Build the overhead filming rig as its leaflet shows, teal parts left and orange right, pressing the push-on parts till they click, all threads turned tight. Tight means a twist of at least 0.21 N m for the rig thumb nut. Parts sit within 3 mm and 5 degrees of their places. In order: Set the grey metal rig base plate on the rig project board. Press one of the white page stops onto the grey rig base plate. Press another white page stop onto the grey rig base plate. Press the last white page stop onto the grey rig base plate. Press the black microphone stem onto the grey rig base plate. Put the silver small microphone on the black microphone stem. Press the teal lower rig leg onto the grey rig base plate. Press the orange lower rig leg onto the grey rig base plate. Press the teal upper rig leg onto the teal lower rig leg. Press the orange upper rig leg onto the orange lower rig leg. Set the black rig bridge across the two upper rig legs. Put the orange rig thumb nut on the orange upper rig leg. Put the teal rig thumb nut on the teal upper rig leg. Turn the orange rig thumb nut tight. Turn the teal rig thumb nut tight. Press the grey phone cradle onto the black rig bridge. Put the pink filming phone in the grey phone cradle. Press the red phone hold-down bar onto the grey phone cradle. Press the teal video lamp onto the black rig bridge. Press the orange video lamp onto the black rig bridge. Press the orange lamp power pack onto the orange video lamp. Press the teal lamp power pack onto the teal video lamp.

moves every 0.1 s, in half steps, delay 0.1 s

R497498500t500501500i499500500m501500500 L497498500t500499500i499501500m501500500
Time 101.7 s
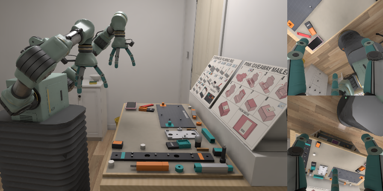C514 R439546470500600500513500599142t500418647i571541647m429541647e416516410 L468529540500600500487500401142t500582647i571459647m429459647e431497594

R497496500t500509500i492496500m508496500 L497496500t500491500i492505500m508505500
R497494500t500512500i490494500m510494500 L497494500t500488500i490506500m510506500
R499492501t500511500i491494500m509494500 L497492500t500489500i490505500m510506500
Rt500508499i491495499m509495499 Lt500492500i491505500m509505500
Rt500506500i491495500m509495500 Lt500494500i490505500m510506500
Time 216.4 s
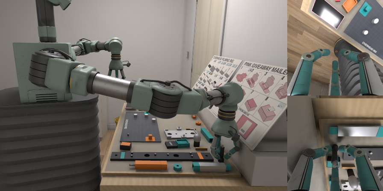C514 R578601423500600500413500549021t500482646i516509646m484509647e515537389 L458562565500600500590500456033t500524647i521488646m479488647e396508598

Rt500504500i496498500m504498500
Rt500504500i496498500m504497500
Rt500504500i496498500m504497500
Rt500499500i496497500m500499500
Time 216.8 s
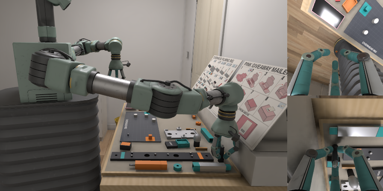C514 R578601423500600500413500549012t500486647i512507647m488507647e515537389 L458562565500600500590500456033t500524647i521488646m479488647e396508598

Rt500501500i499499500m502499499
Rt500506497i494496496m508495495
Rt500511495i489494493m514492492
Rm513493493
Rm512493494
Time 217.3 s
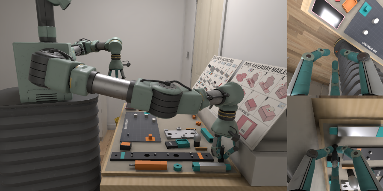C514 R578601423500600500413500549009t500487646i510506646m489506646e515537389 L458562565500600500590500456033t500524647i521488646m479488647e396508598

Rm511493494
hold
hold
R497490497
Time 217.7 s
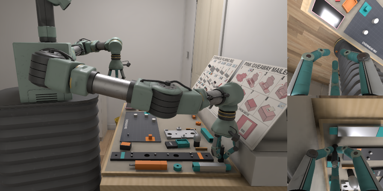C514 R578601423500600500413500549009t500487646i510506646m489506647e515537389 L458562565500600500590500456033t500524647i521488646m479488647e396508598

R496480499
R485468505500504500500
R468462514500508500500
R437464529500514500500
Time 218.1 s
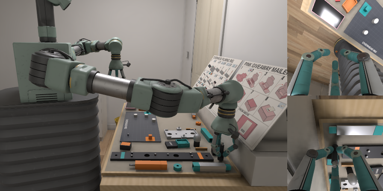C514 R577598424500600500413500550009t500487646i510506646m489506647e515536388 L458562565500600500590500456033t500524647i521488646m479488647e396508598

R411472543500520500500
R388480554500526500500e486522460
R374486560500530500500e488530472
R368488563500530500500t500510495i488494493m512491492
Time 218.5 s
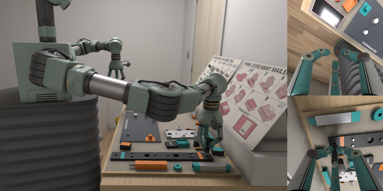C514 R563594431500600500420500560009t500487646i510506646m489506647e514537381 L458562565500600500590500456033t500524647i521488646m479488647e396508598

R367490565500532500500t500512494i487493492m514491491
R368490566499532501500t500513493i485492491m516490490e499512507
R368490566499532501500
R367490565500532503500m515490490e505508530
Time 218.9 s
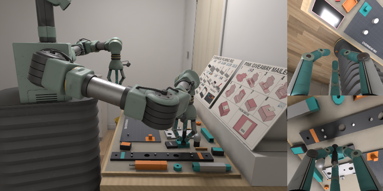C514 R542593442501600499432501573008t500487646i510506646m489506646e512541378 L458562565500600500590500456033t500524647i521488646m479488647e396508598

R367492565501532501500e506514538
R367490565501532501500e509508549
R367490565500532500500e511508562
R368490563500532500500e512504576
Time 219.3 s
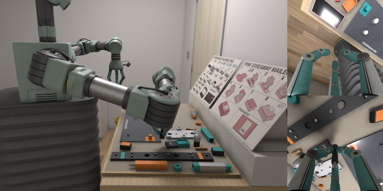C514 R520592454501600499446501584008t500487646i510506646m489506646e513543383 L458562565500600500590500456033t500524647i521488646m479488647e396508598

R370490565500532500500e511504586
R370492565499532501500e509504593
R372492562499530501500e505504600
R389500553499528501500e498514593
